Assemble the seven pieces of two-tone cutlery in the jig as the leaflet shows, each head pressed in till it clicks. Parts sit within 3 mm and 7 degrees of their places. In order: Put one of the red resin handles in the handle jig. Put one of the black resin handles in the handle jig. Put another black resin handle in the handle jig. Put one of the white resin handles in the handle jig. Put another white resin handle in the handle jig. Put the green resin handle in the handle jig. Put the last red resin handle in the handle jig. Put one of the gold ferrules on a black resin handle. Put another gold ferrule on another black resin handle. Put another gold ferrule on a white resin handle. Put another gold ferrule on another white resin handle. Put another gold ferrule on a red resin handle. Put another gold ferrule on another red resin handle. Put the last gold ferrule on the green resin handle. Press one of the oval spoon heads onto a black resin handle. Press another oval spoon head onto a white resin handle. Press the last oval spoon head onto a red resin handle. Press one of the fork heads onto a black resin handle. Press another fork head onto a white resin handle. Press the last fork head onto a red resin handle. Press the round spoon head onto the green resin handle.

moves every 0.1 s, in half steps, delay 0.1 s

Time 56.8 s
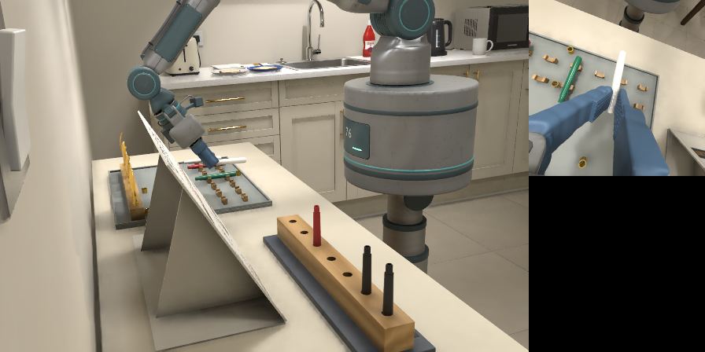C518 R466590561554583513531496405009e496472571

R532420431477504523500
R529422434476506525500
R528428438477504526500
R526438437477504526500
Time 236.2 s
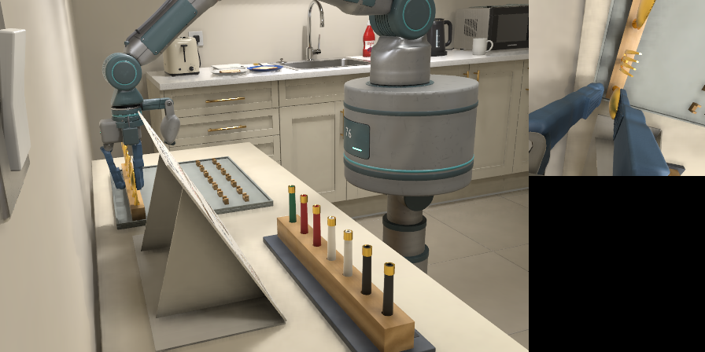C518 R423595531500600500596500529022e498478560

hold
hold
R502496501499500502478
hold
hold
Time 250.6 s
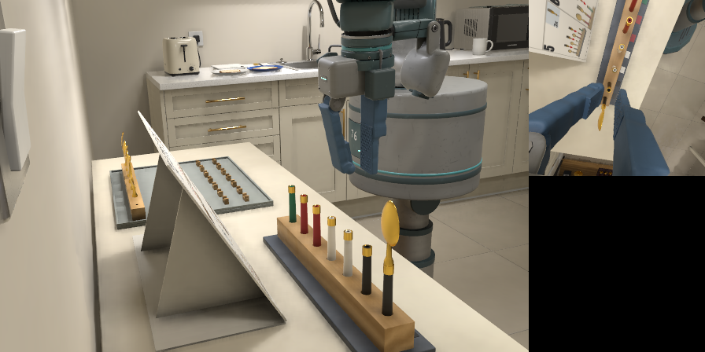C518 R530556426502600509595495531022e559458505

R471496612513496492500
R471496610511496491500
R471496611510498491500
R469498608509498493500
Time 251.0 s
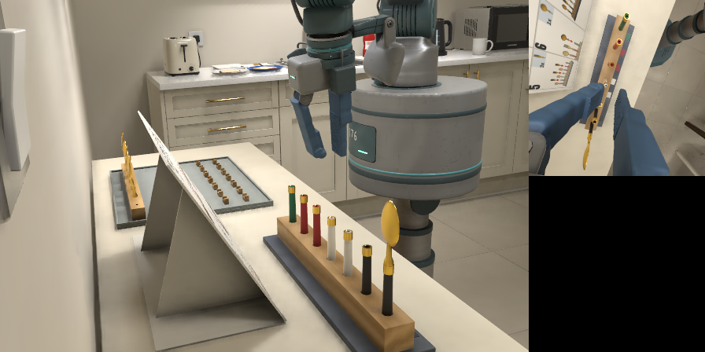C518 R523556450508598517594487532022e554447515

R465498606507498492500
R460500605505498493500
R456502603503498493500
R450504599500500494500
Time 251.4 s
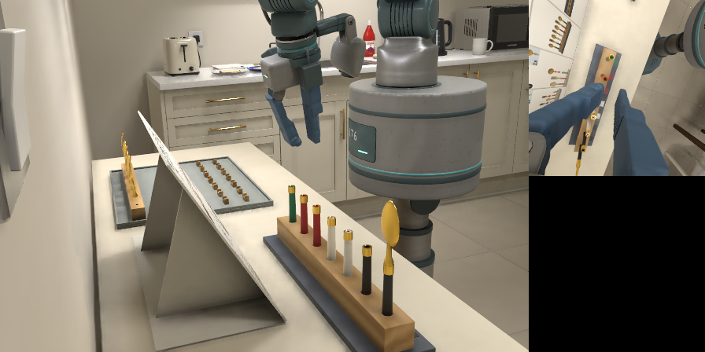C518 R515557473514597521592480533022e549439525

R443506593499502493500
R438508589498502495500
R434510586497502497500
R432510581496504500500
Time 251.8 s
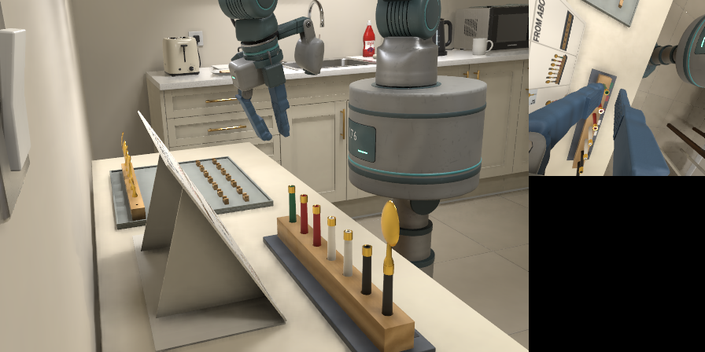C518 R503558493519596520591475533022e541436535

R425512576493504502500
R421514573493502502500
R417518570492502504500
R415518565492502505500
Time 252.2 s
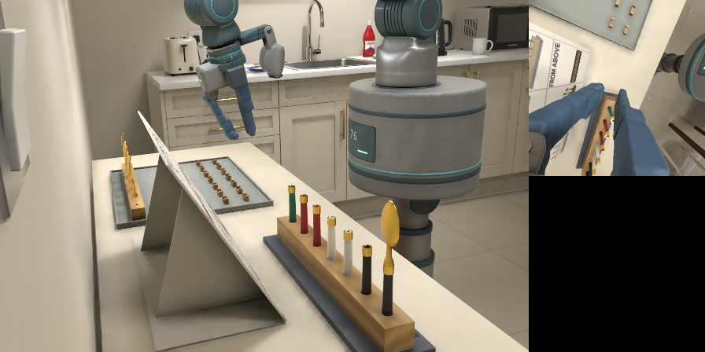C518 R484562512520597514592477532022e529438547

R414518563493502508500
R412518562493502508500
R413518563493500508500
R411518563494500511500
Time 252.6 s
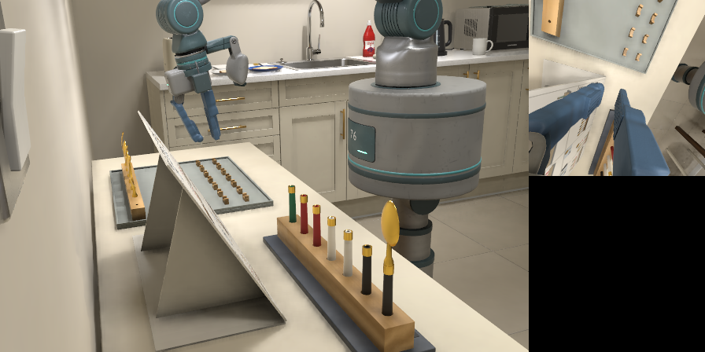C518 R467566524517598508593481532022e521442553

R413518563494502513500
R413518563494502513500
R411516563496502513500
R412518561496502513500
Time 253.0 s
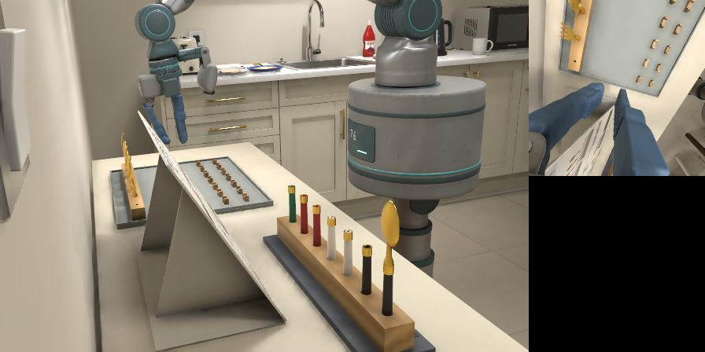C518 R447571538510599503594490532022e512448561

R413518560496504513500
R418518558498504512500
R427518551500502508500
R441516541500502506500
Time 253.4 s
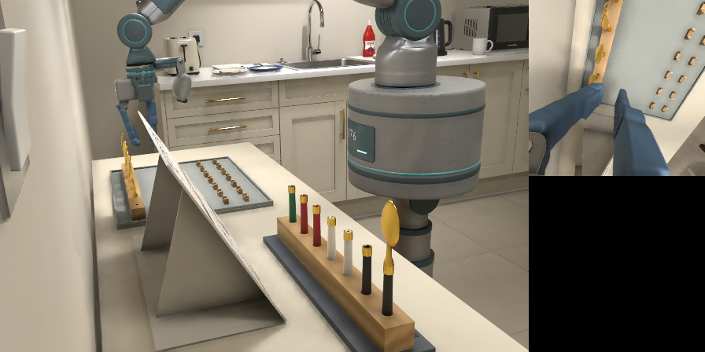C518 R428575551502600500596498530022e504457569

R455512530
R471510520
R481510513
R492506506
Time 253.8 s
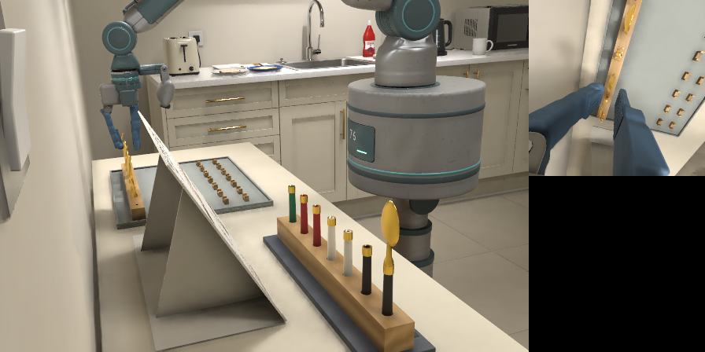C518 R417579559500600500596500529022e498466573

R499500502
hold
hold
R502498499
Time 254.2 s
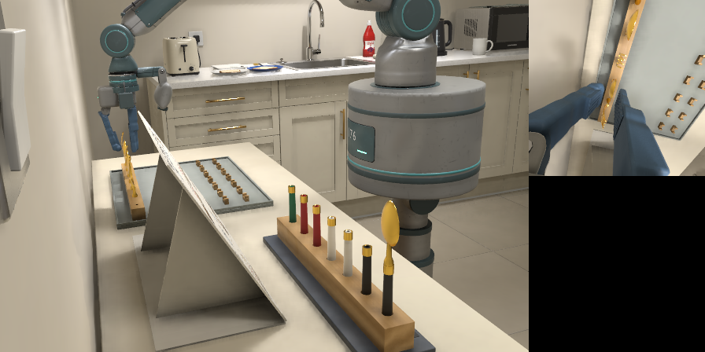C518 R416580560499600500596501529022e498467573

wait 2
R503498497
R502498494
hold
R502498499
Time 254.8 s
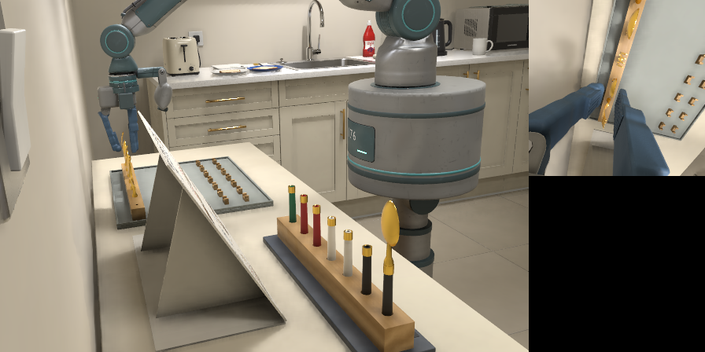C518 R416580559499600500596501529022e498467573

hold
hold
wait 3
R502512499
R502530499
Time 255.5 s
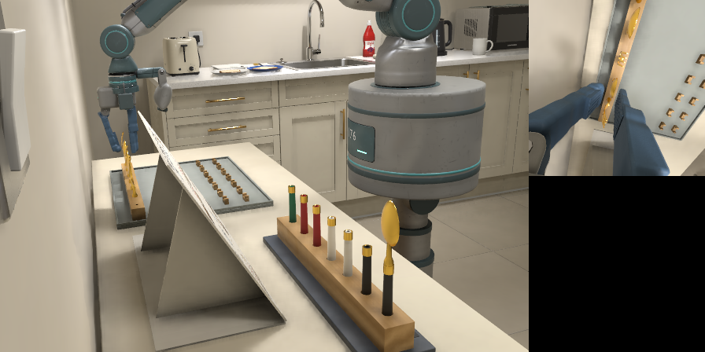C518 R416580559499600500596501529022e498467573

R500552500500498500500
R500560500
R500552500
R499532497
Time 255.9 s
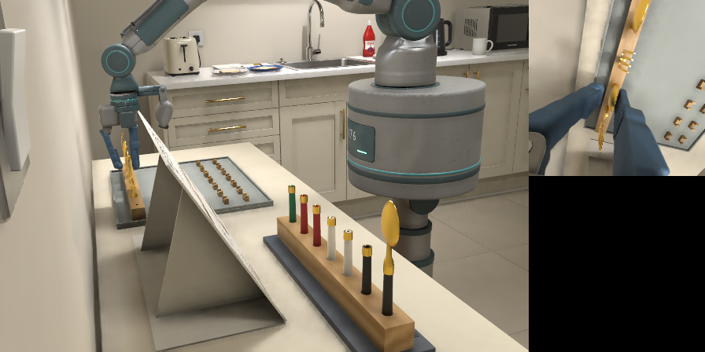C518 R415592559500600500596500530022e495474573

R501514498
hold
hold
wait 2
R502498501500500500478
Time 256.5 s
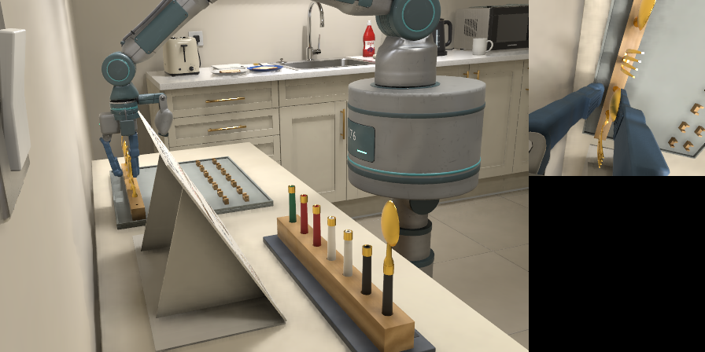C518 R415595559499600500596501529022e494478572

hold
hold
hold
hold
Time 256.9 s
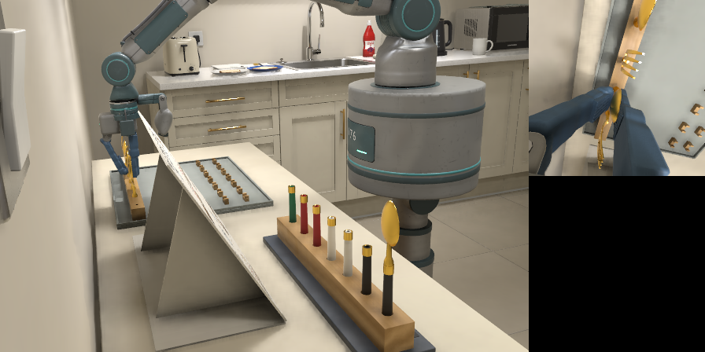C518 R415595559500600500596500529008e494478572

hold
R502488499
R502474499
R502464499
R504460501
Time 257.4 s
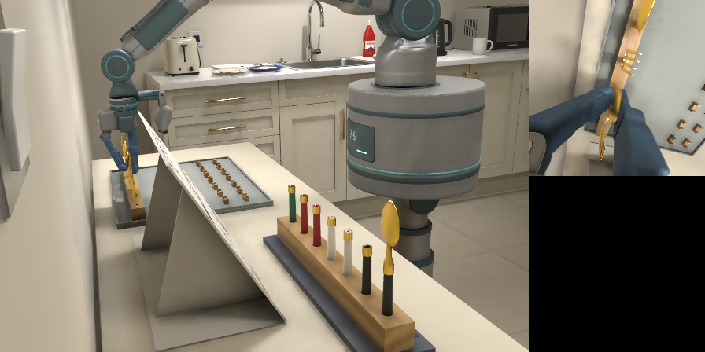C518 R415592559499600500596501529008e494476572

R504470501
R502484501
hold
hold
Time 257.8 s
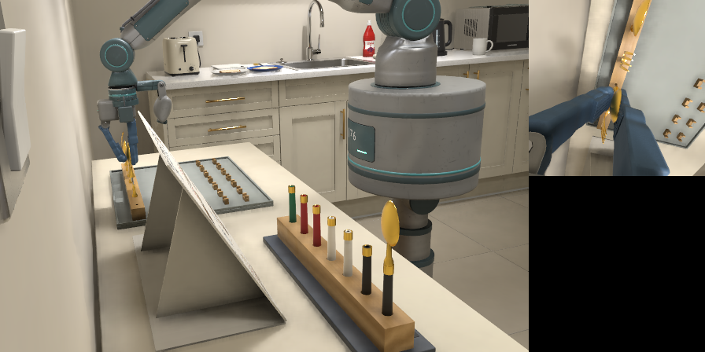C518 R415587559499600500596501529008e496473573

hold
R516486495
R535476488501500498500
R559464478502500494500
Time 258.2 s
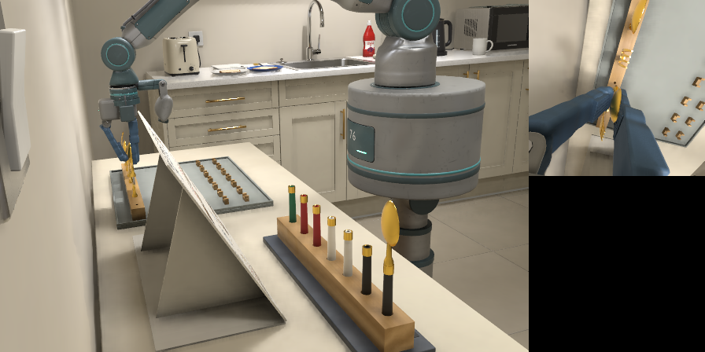C518 R417586558500600500596500529008e496471572

R578460470503502490500
R592456466504504489500
R599458463504504487500
R600458463504504487500
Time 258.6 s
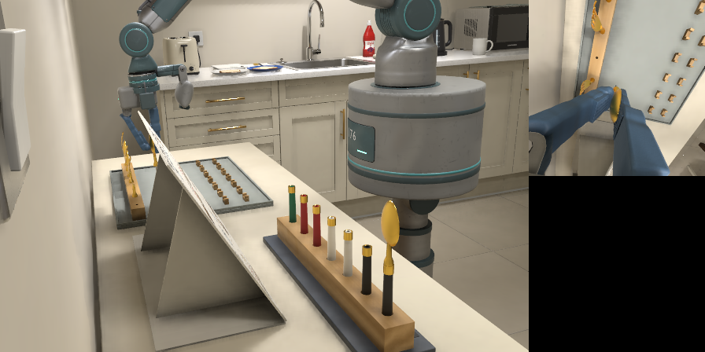C518 R434578551505600502596494528008e503458569

R602460462503504488500
R602462462505504489500
R600464460505504489500
R594466456504504491500
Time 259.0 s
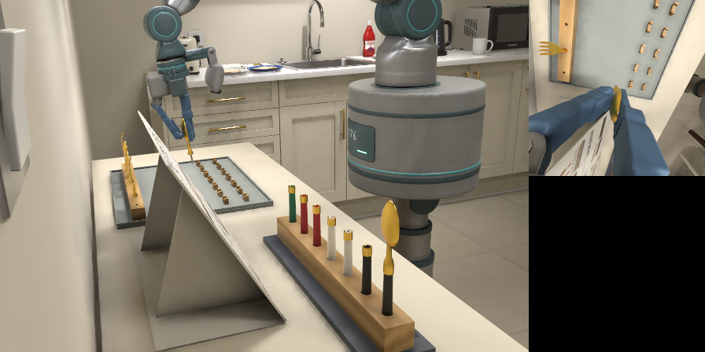C518 R456570543513599505596487524008e514444564

R591468451506502493500
R588470443505500495500
R583474438505500497500
R578476433504500499500
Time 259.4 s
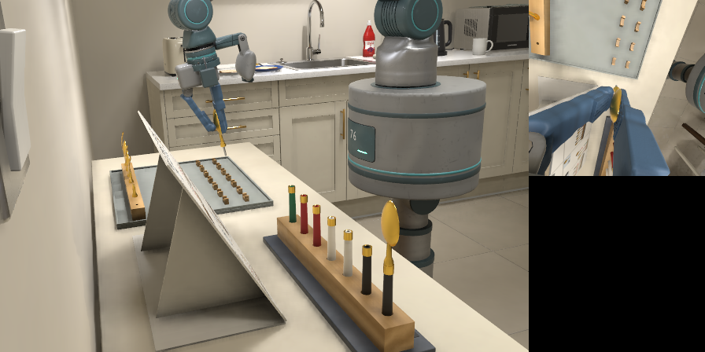C518 R475564531516598509596482522008e525436558

R573480427504498499500
R569484420502496500500
R563486415501496502500
R557488409499498504500
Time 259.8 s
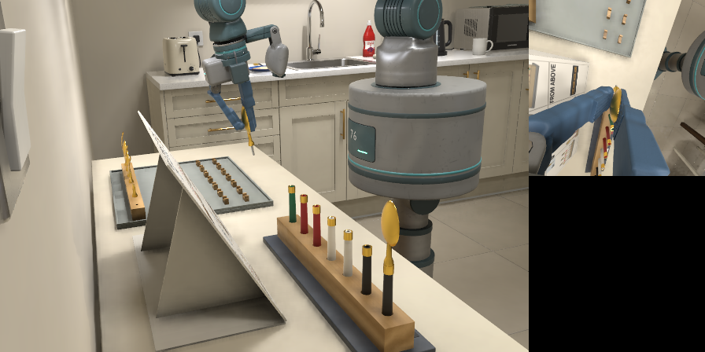C518 R490561514515598512596483524008e535432549

R550492406499498504500
R547496403497498505500
R543498402496498507500
R542498402496498507500
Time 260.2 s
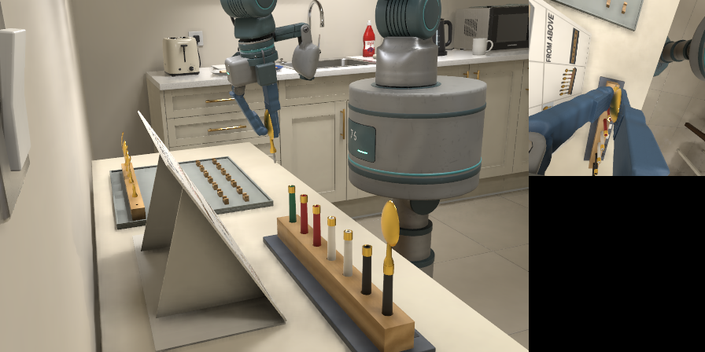C518 R501559493510599512596487525008e542433539

R542498402494498507500
R540498401492498506500
R541498399490498506500
R541496399490498505500
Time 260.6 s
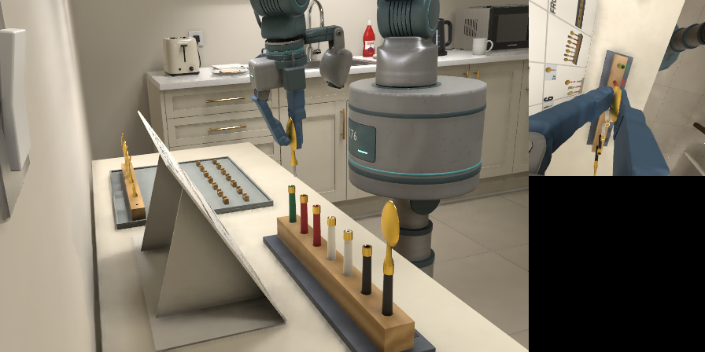C518 R510560471505599509596493527008e548436529

R542498400490498505500
R542498400490496507500
R541500404488496505500
R537504413491498503500
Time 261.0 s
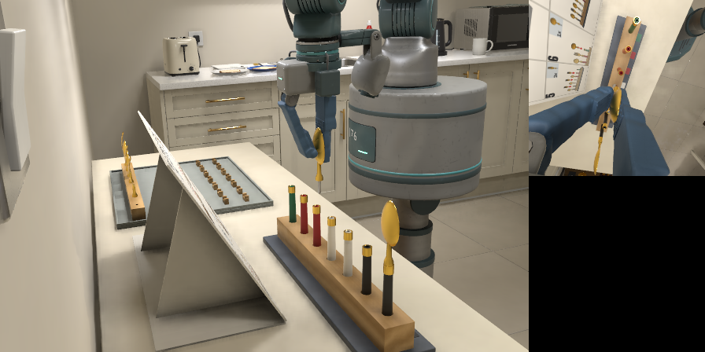C518 R519560448500600503595499530008e554442519

R530506425493498502500
R524510443
R519512460
R512514476
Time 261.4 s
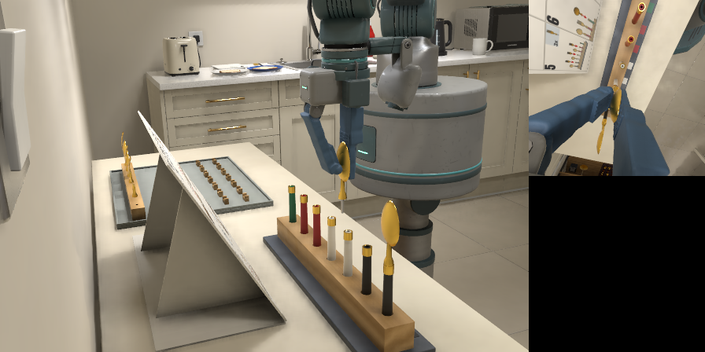C518 R525562433499600500595501531008e558450511

R506512489
hold
hold
hold
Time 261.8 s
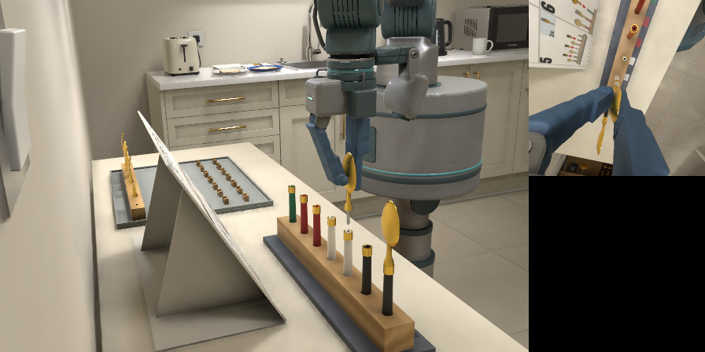C518 R526565430499600499595501531008e558454508

hold
hold
R500496506
hold
hold
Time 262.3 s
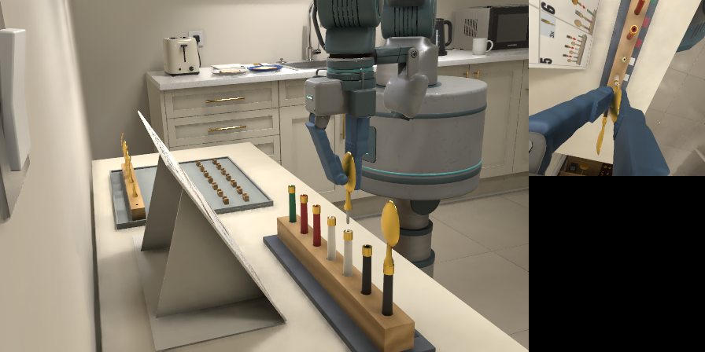C518 R526564431499600499595501531008e558453509

hold
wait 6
R501504503
R502512501
R502514501
